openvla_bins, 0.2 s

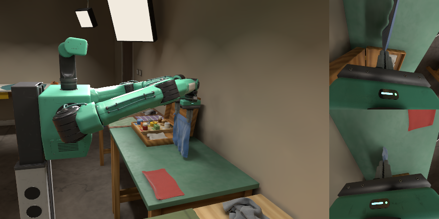R 143 63 1414, -4 97 24, -95 4 -32, 3. L 83 16 1596, -4 97 23, -94 4 -33, 3. Base. Camera 648, 3 -97 -24

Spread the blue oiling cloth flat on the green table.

127 127 129 128 128 128 11 128 127 128 128 128 128 11 128 128 128
